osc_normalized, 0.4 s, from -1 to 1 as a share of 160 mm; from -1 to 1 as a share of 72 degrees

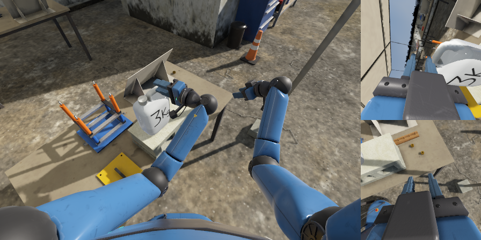R 695 -295 319, 57 37 -73, 61 -79 7, 38. L 607 90 448, 55 83 -11, 0 -14 -99, 28. Base. Head 0 54. Camera 103 -1 910, 58 0 -81, 0 -100 0

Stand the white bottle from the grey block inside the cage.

[0.000, 0.000, 0.000, 0.000, 0.000, 0.000, 0.19, -0.087, -0.131, -0.265, 0.079, -0.004, -0.060, 0.41, 0.000, 0.000, 0.000, 0.000, 0.000]
